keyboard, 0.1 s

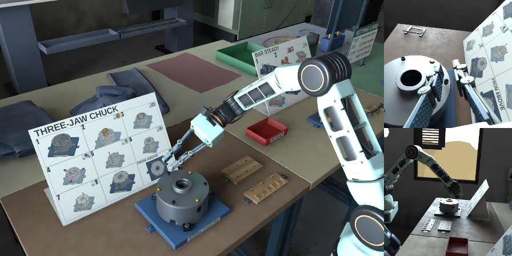R -46 652 804, -73 44 -53, -68 -35 64, 21. Camera 805, 1 55 83, 100 -3 0

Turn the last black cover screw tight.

> a1 r1 s1 i9 q6
